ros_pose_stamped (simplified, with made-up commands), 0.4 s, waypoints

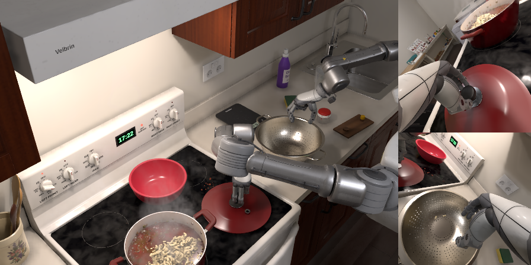R 562 -183 179, 0 1 -100, 91 42 1, 55, tips 13 15 134, 25 86 136, 7 87 135, -11 43 72. L 540 251 68, 0 -1 -100, 66 -75 1, 31, tips 14 -26 134, 26 -74 135, 6 -71 135, -11 -46 60. Base. Camera -188 1194 1248, 56 -57 -60, -72 -69 -1
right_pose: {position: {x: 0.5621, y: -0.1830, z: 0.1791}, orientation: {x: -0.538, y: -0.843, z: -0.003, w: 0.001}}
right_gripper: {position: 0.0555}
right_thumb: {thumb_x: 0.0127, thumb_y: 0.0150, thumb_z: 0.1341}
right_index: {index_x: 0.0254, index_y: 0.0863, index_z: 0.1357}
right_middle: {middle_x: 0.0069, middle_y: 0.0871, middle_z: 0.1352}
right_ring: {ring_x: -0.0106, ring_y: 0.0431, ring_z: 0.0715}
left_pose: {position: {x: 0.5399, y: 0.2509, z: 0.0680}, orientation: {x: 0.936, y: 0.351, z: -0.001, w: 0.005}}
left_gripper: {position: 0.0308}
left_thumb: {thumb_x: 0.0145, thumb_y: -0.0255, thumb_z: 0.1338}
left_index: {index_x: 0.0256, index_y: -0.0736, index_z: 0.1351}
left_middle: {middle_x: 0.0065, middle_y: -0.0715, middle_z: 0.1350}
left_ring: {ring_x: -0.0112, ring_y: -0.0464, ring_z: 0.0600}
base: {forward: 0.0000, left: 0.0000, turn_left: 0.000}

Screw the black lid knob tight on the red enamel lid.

right_pose: {position: {x: 0.5622, y: -0.1827, z: 0.1789}, orientation: {x: -0.538, y: -0.843, z: -0.003, w: 0.000}}
right_thumb: {thumb_x: 0.0124, thumb_y: 0.0152, thumb_z: 0.1341}
right_index: {index_x: 0.0255, index_y: 0.0861, index_z: 0.1357}
right_ring: {ring_x: -0.0106, ring_y: 0.0431, ring_z: 0.0716}
left_pose: {position: {x: 0.5403, y: 0.2509, z: 0.0672}, orientation: {x: 0.998, y: -0.058, z: 0.002, w: 0.004}}
left_gripper: {position: 0.0163}
left_thumb: {thumb_x: 0.0154, thumb_y: -0.0460, thumb_z: 0.1289}
left_index: {index_x: 0.0240, index_y: -0.0624, index_z: 0.1323}
left_middle: {middle_x: 0.0064, middle_y: -0.0626, middle_z: 0.1320}
left_ring: {ring_x: -0.0111, ring_y: -0.0464, ring_z: 0.0599}
base: {forward: 0.0000, left: 0.0001, turn_left: 0.000}
